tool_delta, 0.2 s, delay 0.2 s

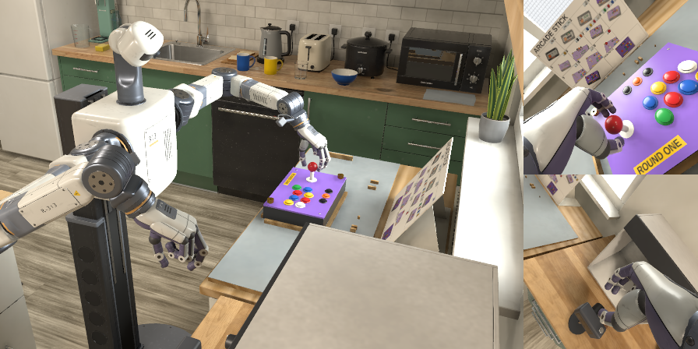R -143 580 781, 0 100 0, 100 0 5, 35, tips 15 22 124, 23 72 126, 6 72 125, -10 41 66, -21 39 60. L 194 764 1594, 0 100 0, -87 0 50, 44, tips 15 -18 124, 24 -76 126, 6 -77 125, -10 -40 66, -21 -39 60. Camera 897, 1 45 89, 100 -2 0

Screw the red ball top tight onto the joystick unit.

R500500500500500500501t501499501i500501500m500500500r500500500l500500500 L501501501500500500472t501490499i500508499m500507499r500499499l500500500
